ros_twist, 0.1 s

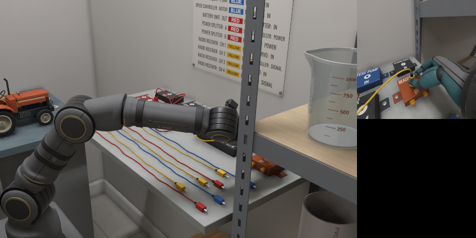R 578 -303 53, 54 46 -70, 64 -77 -1, 0, tips 15 31 104, 14 50 105, 6 37 53. Base. Camera -134 -864 511, 56 73 -39, 80 -61 0

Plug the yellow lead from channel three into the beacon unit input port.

twist: {linear: {x: 0.000, y: 0.004, z: -0.029}, angular: {x: 0.00, y: 0.00, z: 0.00}}
gripper: {position: 0.000}
thumb: {thumb_x: 0.000, thumb_y: 0.000, thumb_z: 0.000}
index: {index_x: 0.000, index_y: 0.000, index_z: 0.000}
middle: {middle_x: 0.000, middle_y: 0.000, middle_z: 0.000}
cmd_vel: {linear: {x: 0.000, y: 0.000}, angular: {z: 0.00}}
